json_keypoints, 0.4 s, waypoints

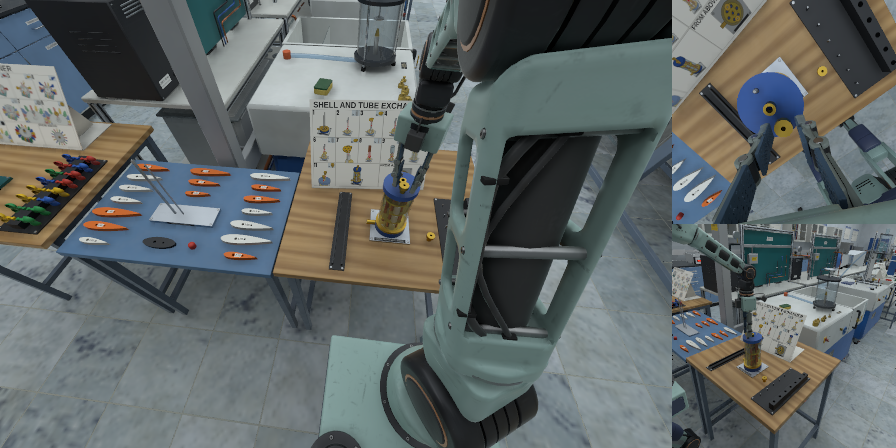R 475 23 246, 0 0 -100, -41 -91 0, 34. Base. Camera -7 144 704, 58 7 -81, 12 -99 0
{"arm": {"points": [474.8, 22.7, 366.0, 486.2, 47.4, 246.0, 464.1, -2.3, 246.0]}, "base": [0.0, 0.0, 0.000]}

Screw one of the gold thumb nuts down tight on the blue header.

{"arm": {"points": [475.1, 22.3, 365.9, 463.2, 46.9, 245.9, 487.6, -1.7, 245.9]}}
